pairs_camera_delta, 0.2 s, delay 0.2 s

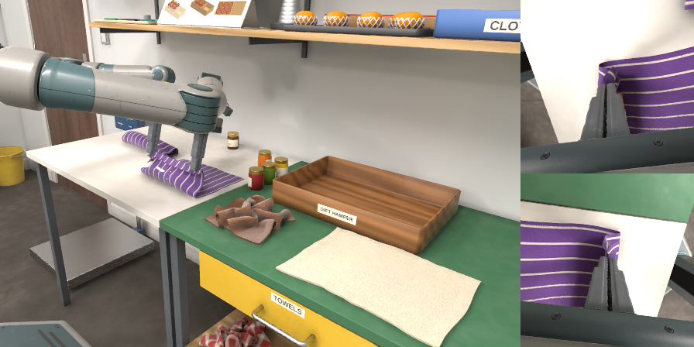R -206 -20 1272, -19 97 16, -63 1 -78, 2. L -385 -83 1415, -19 97 16, 63 -1 78, 2. Base. Camera 529, 3 -93 -36

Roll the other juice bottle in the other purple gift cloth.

R: position x=+22 y=+5 z=+29 rotation rx=+0.0 ry=+0.0 rz=-0.1 grip=+1 | L: position x=+21 y=+5 z=+29 rotation rx=+0.1 ry=+0.0 rz=+0.0 grip=+1 | base forward=+0 left=+0 turn_left=+0.0
